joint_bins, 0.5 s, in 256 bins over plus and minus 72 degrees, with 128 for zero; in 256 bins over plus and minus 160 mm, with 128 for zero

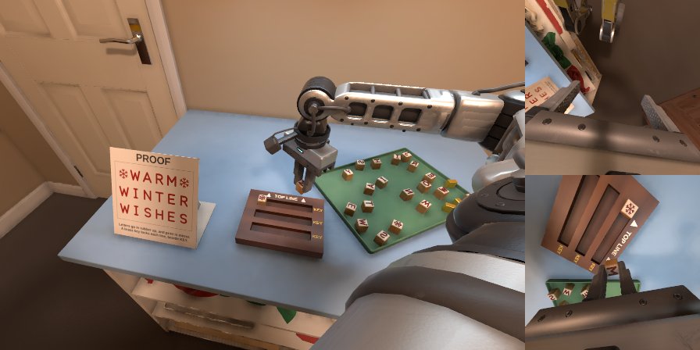R joints 43 79 -50 116 -100 88 -54, 359 -364 82, 0 0 -100, 100 -3 0, 21. L joints -21 132 46 133 -49 76 -118, 283 189 277, 0 0 -100, 0 100 0, 110. Torso joints 355. Base. Head -37 43. Camera 106 -50 474, 58 -44 -68, -61 -79 0

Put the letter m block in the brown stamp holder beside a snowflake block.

137 106 123 124 120 139 210 28 128 128 128 128 128 128 128 255 128 128 128 128 128 128
